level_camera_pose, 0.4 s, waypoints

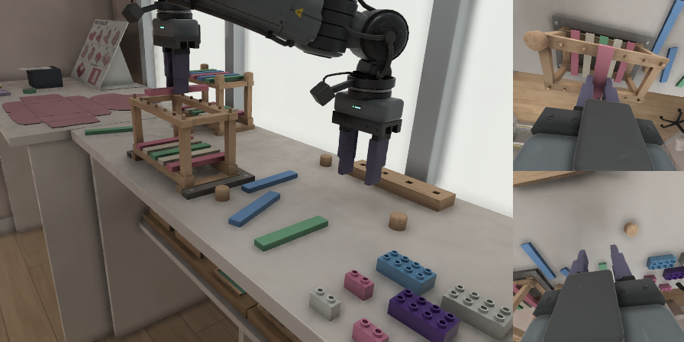R 171 234 607, 0 100 0, 61 0 -79, 44. L -151 135 793, -1 100 0, 61 0 -80, 21. Base. Camera 308, 1 36 93, 100 -2 0
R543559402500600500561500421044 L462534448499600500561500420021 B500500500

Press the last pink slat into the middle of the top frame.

R556564390500600500561500421044 L463537448500600500561500421000
